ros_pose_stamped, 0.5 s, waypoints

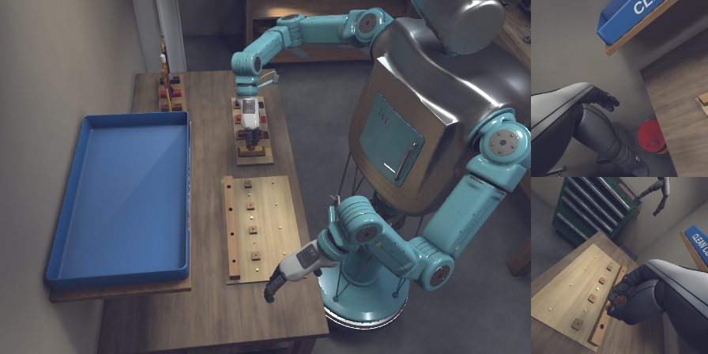R 420 -236 219, 0 0 -100, 40 92 0, 4, tips 15 38 124, 24 56 125, 6 58 125. L 537 247 292, 0 0 -100, -100 0 0, 96, tips 15 12 123, 21 -106 124, 4 -106 125. Base. Camera 782 552 1104, -30 -56 -77, -90 43 4
right_pose: {position: {x: 0.4195, y: -0.2359, z: 0.2191}, orientation: {x: 0.204, y: 0.979, z: -0.001, w: 0.000}}
right_gripper: {position: 0.0042}
right_thumb: {thumb_x: 0.0153, thumb_y: 0.0380, thumb_z: 0.1243}
right_index: {index_x: 0.0244, index_y: 0.0563, index_z: 0.1251}
right_middle: {middle_x: 0.0064, middle_y: 0.0581, middle_z: 0.1251}
left_pose: {position: {x: 0.5368, y: 0.2469, z: 0.2920}, orientation: {x: 0.707, y: -0.707, z: -0.001, w: 0.000}}
left_gripper: {position: 0.0960}
left_thumb: {thumb_x: 0.0152, thumb_y: 0.0120, thumb_z: 0.1231}
left_index: {index_x: 0.0212, index_y: -0.1057, index_z: 0.1242}
left_middle: {middle_x: 0.0041, middle_y: -0.1062, middle_z: 0.1253}
base: {forward: 0.0000, left: 0.0000, turn_left: 0.000}

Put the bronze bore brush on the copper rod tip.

right_pose: {position: {x: 0.3909, y: -0.3006, z: 0.2858}, orientation: {x: -0.055, y: 0.999, z: -0.003, w: -0.002}}
right_gripper: {position: 0.0000}
right_thumb: {thumb_x: 0.0163, thumb_y: 0.0518, thumb_z: 0.1195}
right_index: {index_x: 0.0228, index_y: 0.0497, index_z: 0.1226}
right_middle: {middle_x: 0.0060, middle_y: 0.0512, middle_z: 0.1221}
left_pose: {position: {x: 0.5366, y: 0.2471, z: 0.2922}, orientation: {x: 0.707, y: -0.707, z: -0.002, w: 0.000}}
base: {forward: -0.0001, left: -0.0001, turn_left: 0.000}
